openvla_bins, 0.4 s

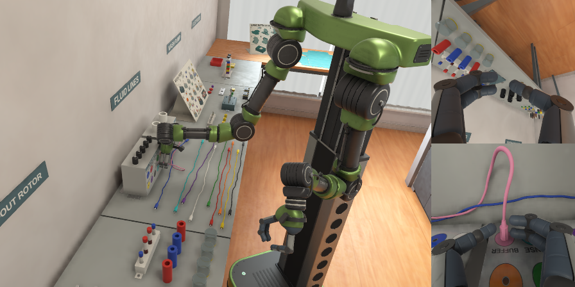R -247 103 1697, -14 83 53, -12 52 -85, 19, tips 0 -19 130, 12 17 130, -12 17 131. L 159 309 1048, -51 78 35, 50 61 -62, 17, tips 0 18 129, 12 -16 130, -12 -16 130. Base. Camera 1895, 7 -85 -53

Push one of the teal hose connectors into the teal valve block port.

143 116 114 131 110 119 34 128 128 128 128 128 128 128 127 128 128 128 128 128 128 128 36 128 128 128 128 128 128 128 128 128 128 128 128
